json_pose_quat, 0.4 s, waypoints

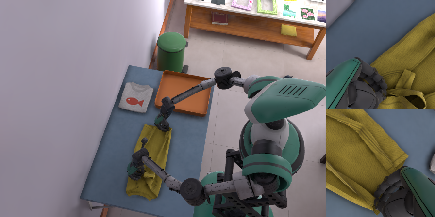R 488 -181 30, -49 0 -87, 87 1 -49, 0, tips 15 42 122, 21 56 125, 4 55 124, -13 53 122, -28 56 110. L 560 116 36, -47 0 -88, -88 -1 47, 0, tips 15 -45 121, 21 -56 125, 4 -56 124, -12 -55 122, -28 -57 109. Base. Camera 347 862 1705, 9 -57 -81, -98 -21 4
{"right": {"position": [0.488, -0.181, 0.030], "rotation": [0.182, -0.682, -0.685, 0.178], "gripper": 0.000, "thumb": [0.015, 0.042, 0.122], "index": [0.021, 0.056, 0.125], "middle": [0.004, 0.055, 0.124], "ring": [-0.013, 0.053, 0.122], "little": [-0.028, 0.056, 0.110]}, "left": {"position": [0.560, 0.116, 0.036], "rotation": [0.171, 0.691, -0.681, -0.172], "gripper": 0.000, "thumb": [0.015, -0.045, 0.121], "index": [0.021, -0.056, 0.125], "middle": [0.004, -0.056, 0.124], "ring": [-0.012, -0.055, 0.122], "little": [-0.028, -0.057, 0.109]}, "base": [0.000, 0.000, 0.000]}

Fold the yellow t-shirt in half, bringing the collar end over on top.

{"right": {"position": [0.494, -0.181, 0.031], "rotation": [0.168, -0.686, -0.690, 0.161], "gripper": 0.018, "thumb": [0.015, 0.029, 0.124], "index": [0.021, 0.064, 0.126], "middle": [0.004, 0.063, 0.125], "ring": [-0.013, 0.064, 0.122], "little": [-0.027, 0.066, 0.109]}, "left": {"position": [0.566, 0.116, 0.037], "rotation": [0.168, 0.691, -0.682, -0.170], "gripper": 0.018, "thumb": [0.015, -0.030, 0.125], "index": [0.021, -0.063, 0.125], "middle": [0.004, -0.064, 0.125], "ring": [-0.012, -0.064, 0.122], "little": [-0.028, -0.066, 0.109]}}
